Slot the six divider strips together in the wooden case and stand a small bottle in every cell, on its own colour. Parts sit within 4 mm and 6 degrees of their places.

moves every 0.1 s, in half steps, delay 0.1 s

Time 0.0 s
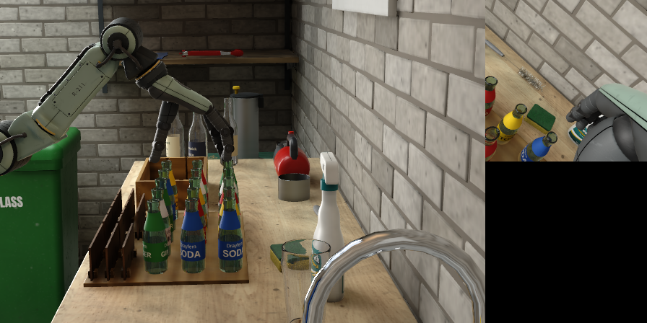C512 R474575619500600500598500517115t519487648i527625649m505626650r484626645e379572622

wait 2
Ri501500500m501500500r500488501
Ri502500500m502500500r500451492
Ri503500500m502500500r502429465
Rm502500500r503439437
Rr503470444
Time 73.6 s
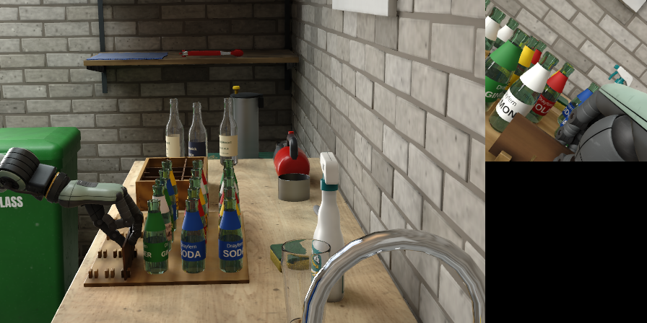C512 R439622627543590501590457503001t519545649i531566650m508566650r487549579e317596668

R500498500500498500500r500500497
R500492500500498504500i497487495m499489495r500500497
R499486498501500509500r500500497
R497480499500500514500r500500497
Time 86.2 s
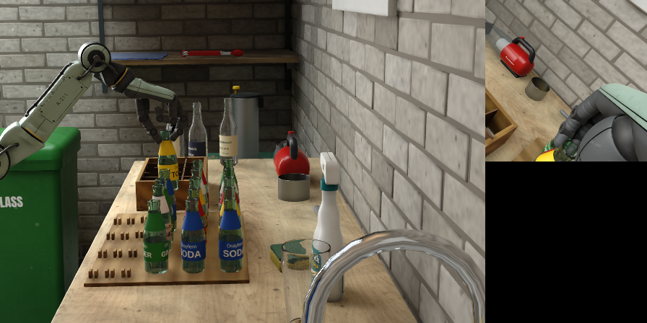C512 R450582716518598505593481532016t519539648i530574650m508574649r487550570e353589678

R478490604496502498500r500501499
R477498606
R478500604499500498500
R478498604497500499500
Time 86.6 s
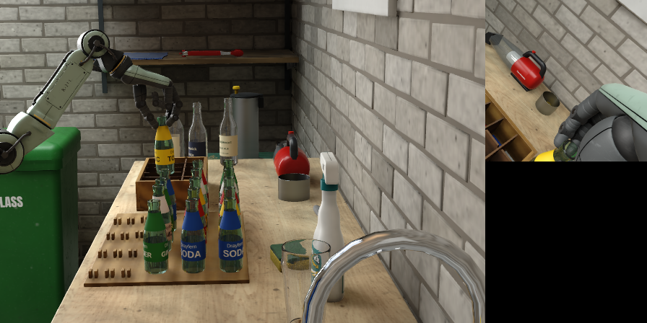C512 R446578738519598503593481531016t519539648i531574650m508574650r487551568e356586689

R476500605497500499500
R477498606499500498500
R477498606499502498500
R476498605499502498500
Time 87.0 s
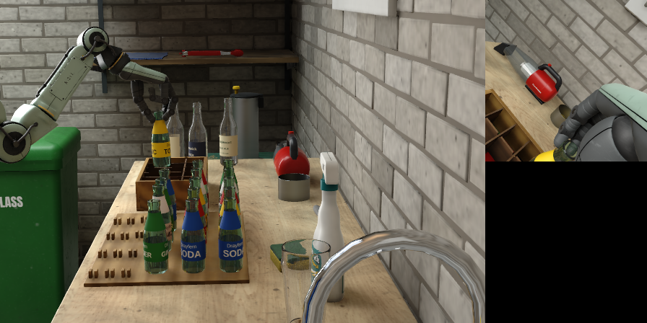C512 R441578761520598501593481531016t519539648i531574650m508574650r487551568e356583701

R478498604499500498500
R478498604499500498500
R478498604499500498500
R478498604499500498500
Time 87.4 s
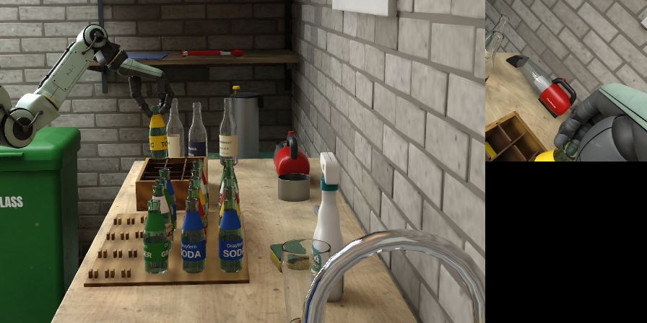C512 R436578784521598498593481530016t519539648i531574650m508574650r487551568e355576715

R477500599499500498500
R482510573
R490518544501500497500
R498514515
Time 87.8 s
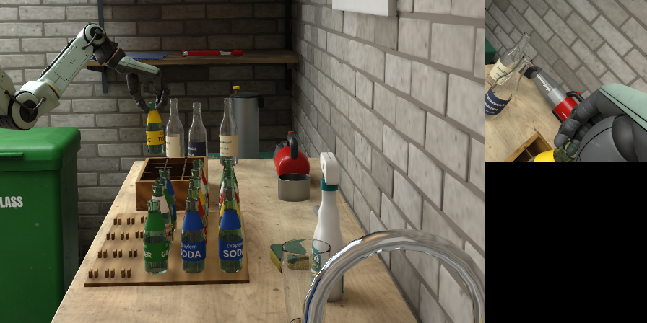C512 R431579805521598497593481530016t520539648i531574650m508574650r487551568e354568727

R499504503
hold
hold
R496510500497500495500
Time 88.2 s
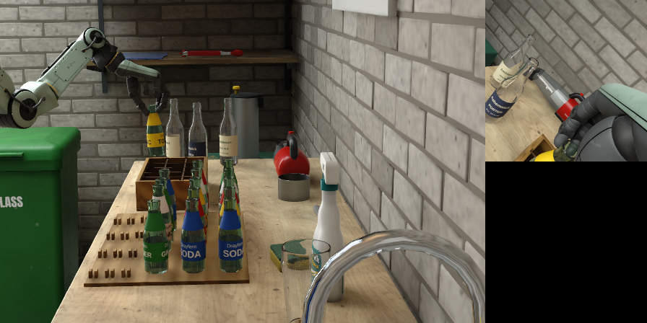C512 R431581808522597497593480530016t520539648i531574650m508574650r487551568e354568728

R492520503492500491500
R494528501t501519494
R498528501498500497500
R498520501
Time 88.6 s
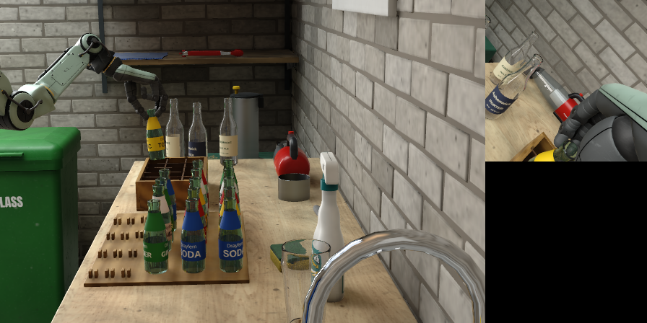C512 R430585808526596494592477531016t520539648i531574650m508574650r487551568e352569728

R497508502502500499500
R501508497504500502500
R507518493505500504500
R515536486509500511500
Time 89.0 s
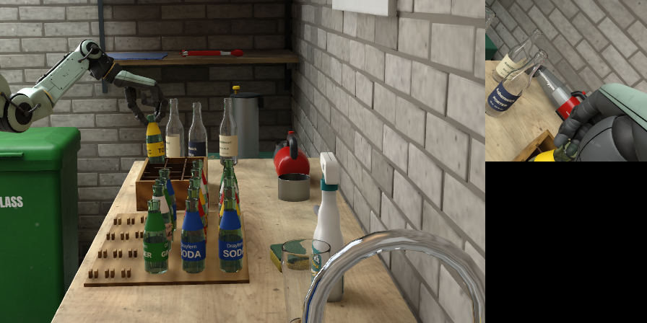C512 R430588808526596494592477531016t519539648i531574650m508574650r487551568e351570726

R517550482513500513500
R515552486511500510500
R506546491506500506500
R501530497
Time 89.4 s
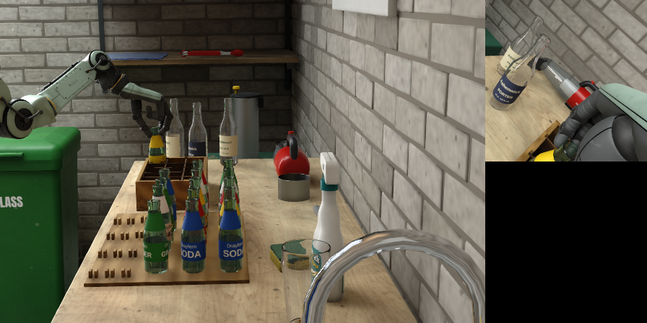C512 R433597806519598501594481529016t519539648i531574650m508574650r487551568e353573721

R499514498
hold
R499502498
R500502500
